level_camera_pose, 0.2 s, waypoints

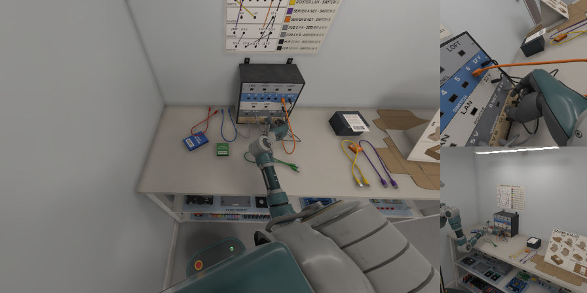R 266 545 536, 2 31 95, 100 0 -2, 11, tips 15 28 124, 15 65 126, 6 44 74, -10 40 66, -22 39 60. Base. Camera 633, 0 82 58, 100 0 0
R566636384502531595600500498011t500500500i500500500m500500500r500500500l500500500 B500500500

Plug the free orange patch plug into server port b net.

R566636382502531595600500498011i500501500
